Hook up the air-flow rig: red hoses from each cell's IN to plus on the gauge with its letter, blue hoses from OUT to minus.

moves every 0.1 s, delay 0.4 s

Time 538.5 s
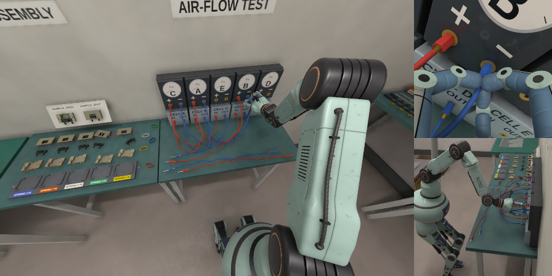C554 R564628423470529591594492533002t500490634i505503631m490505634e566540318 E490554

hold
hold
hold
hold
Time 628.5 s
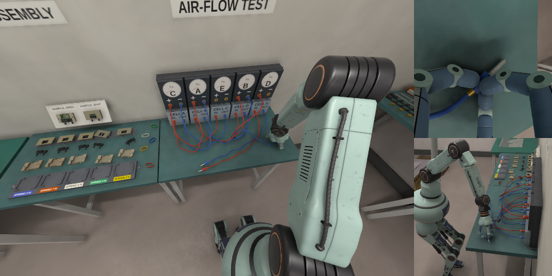C554 R607668375538588528585478453005t500487633i504503627m490510634e567539316 E490554

Ri513507504m494501498
Rt500497499i511505504m496499499
Ri505502502
Ri502501502
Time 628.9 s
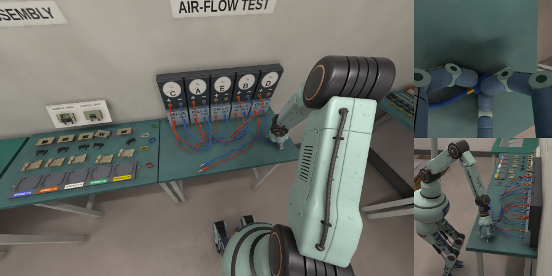C554 R607668375538588528585478453011t500484633i506504627m487512634e567539316 E490554

Rt500501500m500499500
Ri500500501
R500499500
R500491500
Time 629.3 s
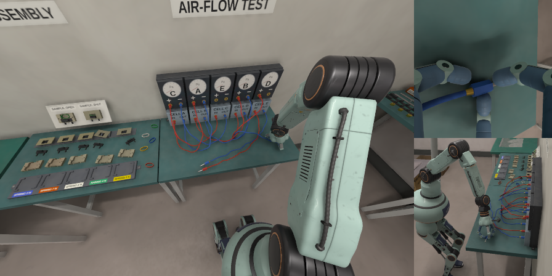C554 R607668375538588528585478453028t500477633i518510632m481512633e567539316 E490554

R499484500500500499500
R495484501502500496500
R491487503505500492500
R488488505506500491500
